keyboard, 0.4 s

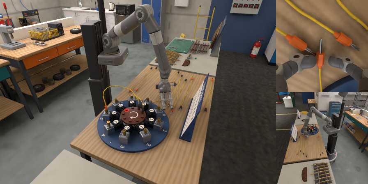R 198 795 1059, 1 100 -8, 17 -8 -98, 22, tips 0 -23 156, 30 124 157, 0 23 160, -30 124 157. Base. Camera 1644, 0 56 83, 100 0 0

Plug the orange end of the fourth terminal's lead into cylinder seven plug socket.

> f1 x9 thumb 0 5 0 middle 0 -7 0
